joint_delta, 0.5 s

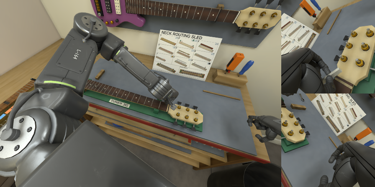R joints 52 70 -57 118 71 -57 12, 483 -241 181, 0 1 -100, 82 57 0, 18, tips 14 18 91, 14 60 91, 6 36 62, -8 34 56, -18 32 50. L joints 102 37 -128 122 38 -52 92, 472 90 122, 0 1 -100, -95 31 0, 0, tips 14 -31 91, 16 -44 92, 6 -38 53, -8 -36 47, -18 -35 43. Torso joints 854. Base. Head 33 52. Camera 117 40 617, 51 34 -79, 55 -84 0

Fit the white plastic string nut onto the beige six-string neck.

R499500500500499500500501t500500500m500500500r500500499l500500500 L494541483433625744095501t501491496i502508495m500500500r500501501l500500500 B500500500
